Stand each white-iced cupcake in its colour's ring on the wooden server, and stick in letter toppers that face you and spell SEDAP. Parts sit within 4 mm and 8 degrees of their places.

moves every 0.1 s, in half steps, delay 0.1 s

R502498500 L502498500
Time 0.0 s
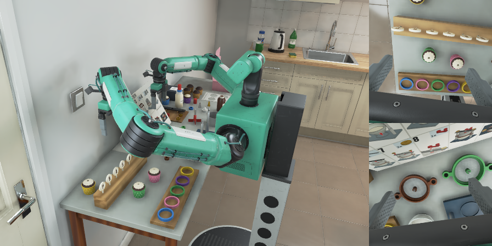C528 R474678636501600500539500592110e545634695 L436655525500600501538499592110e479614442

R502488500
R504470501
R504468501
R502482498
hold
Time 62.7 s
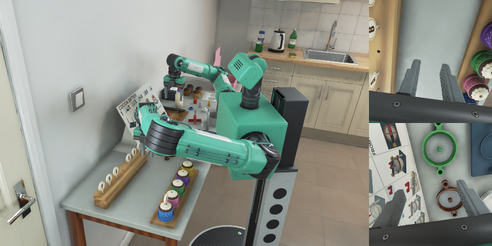C528 R493677654500600500596500472077e559657709 L467697542500600499595499470030e492620455

L456510607502502502500e468528608
L454510607503502503500e476526609
L458508597e484526601
L464506580e489526588
L478504553e493524560
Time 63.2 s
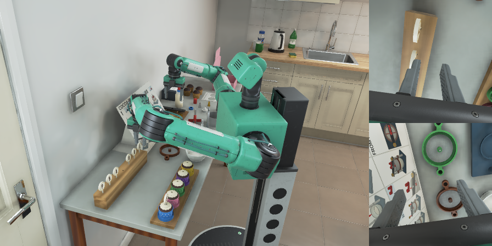C528 R493677655500600500596500472077e559657709 L456699570500600500595500468030e485626483

L489500522e498512528
Le500502508
L501498496
hold
hold
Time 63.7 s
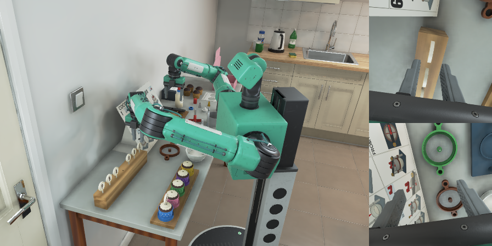C528 R493677654499600500596500472077e559657709 L452700577500600500595500468030e485628490

L503522503
L507546508
L505552505
L502542500
L502526498
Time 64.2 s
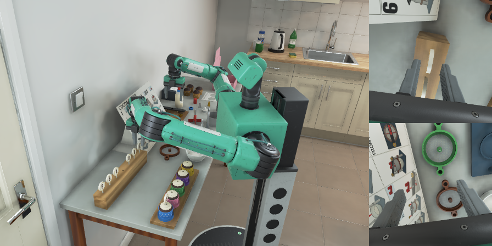C528 R493677655500600499596500472077e559657709 L453708578500600500595500468030e483633492

L503512497500502500500
Le501498506
hold
hold
L502498498500500500470
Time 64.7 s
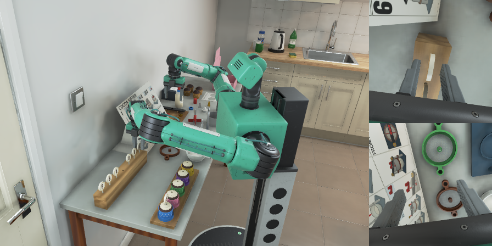C528 R493677654499600499596500472077e559657709 L453712578500600500595500467030e483634492

hold
hold
hold
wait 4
L504498499
hold
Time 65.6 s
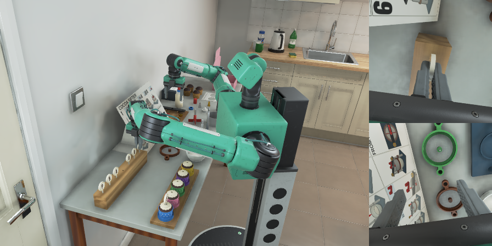C528 R493677654500600499596500472077e559657709 L453712578500600500595500467005e483634492

hold
hold
L502472498
L502446498
L502432498
L505432497e509472498
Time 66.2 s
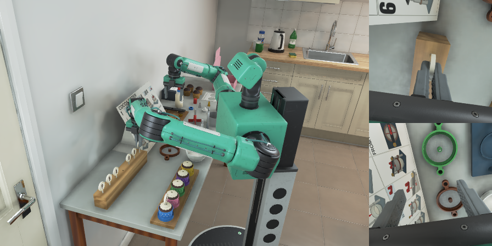C528 R493677655500600499596500472077e559657709 L453706578500600500594500467005e484632492

L504428493e511466496
L507430485500498500500e513464488
L519452459e510470461
L533478434e508476434
L542498413500498500500e509484414
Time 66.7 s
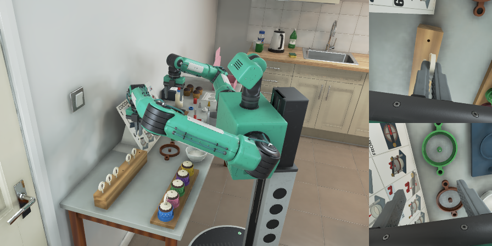C528 R493677655500600499596500472077e559658709 L455690575500600500595500468005e486623487

L548506404e512488406
L550510402500498498500e517494405
L548512404e520496406
L548514402e526496407
L548514402498498500500
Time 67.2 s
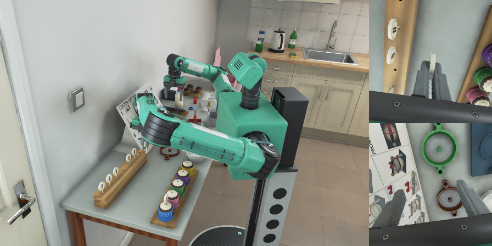C528 R493677654500600499596500472077e559657709 L466692551500600501595501469005e491619462

L548514402
L548514404500498500500
L548514402e546504410
L548514402
L548512404498498500500
